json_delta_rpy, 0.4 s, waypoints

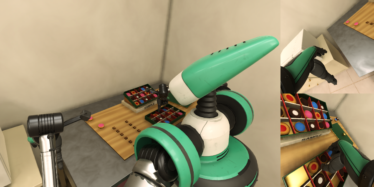R 521 -307 67, 1 0 -100, 57 -82 0, 31, tips 15 15 124, 15 78 126, 6 43 74, -10 40 66, -21 39 59. L 334 428 247, 0 0 -100, -100 0 0, 96, tips 15 12 123, 21 -106 124, 4 -106 125, -13 -107 122, -28 -104 102. Base. Camera -135 485 689, 66 -60 -45, -65 -76 6

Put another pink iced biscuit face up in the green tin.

{"right": {"position": {"x": 45.7, "y": 153.9, "z": 15.9}, "rotation": {"roll": -0.2, "pitch": 0.3, "yaw": 21.8}, "grip": 0.33, "thumb": {"thumb_x": 0.1, "thumb_y": -0.8, "thumb_z": 0.0}, "index": {"index_x": 0.0, "index_y": 0.6, "index_z": 0.0}, "middle": {"middle_x": 0.0, "middle_y": 0.0, "middle_z": 0.1}, "ring": {"ring_x": 0.0, "ring_y": 0.0, "ring_z": 0.1}, "little": {"little_x": 0.7, "little_y": 0.1, "little_z": 0.1}}, "left": {"position": {"x": 0.1, "y": 0.4, "z": -0.2}}}
